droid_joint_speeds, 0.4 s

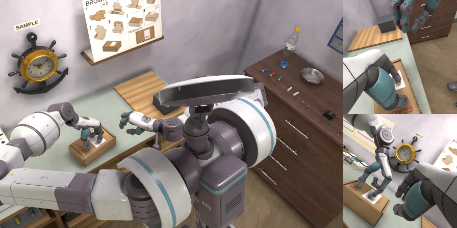R joints 59 56 -82 142 -22 -63 80, 514 -47 170, 53 22 -82, 76 31 57, 17, tips 21 39 153, 30 77 154, 6 76 154. L joints 92 46 -97 101 -75 54 152, 582 92 86, -29 7 -95, -19 97 13, 24, tips 21 -27 153, 22 -88 154, 9 -55 93. Torso joints 518. Base. Camera -292 508 1367, 47 -49 -74, -63 -77 11

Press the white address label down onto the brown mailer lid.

[0.01, 0.00, 0.00, 0.00, 0.01, 0.00, 0.00, 0.85, 0.000, 0.000, 0.000, 0.000, 0.000, 0.000, 0.000, 0.000, 0.000, -0.01, -0.01, 0.00, -0.01, 0.00, 0.00, -0.01, 0.78, 0.000, 0.000, 0.000, -0.001, -0.004, 0.000, 0.000, 0.000, 0.000, -0.001, 0.000, 0.000, 0.000]
